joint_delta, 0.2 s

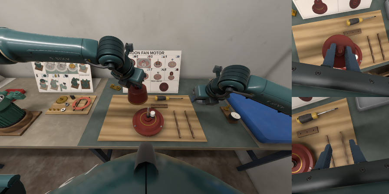R joints 64 62 -62 129 -122 89 63, 446 -248 986, 46 -3 -89, -4 -100 1, 42. L joints 109 32 -101 116 -104 66 64, 471 40 1056, 48 -22 -85, -43 -90 0, 23. Torso joints 406. Base. Head 0 45. Camera 111 0 1337, 71 0 -70, 0 -100 0

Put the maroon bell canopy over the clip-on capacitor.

R500500500500500499500500 L490450513528488499526488 B500500500
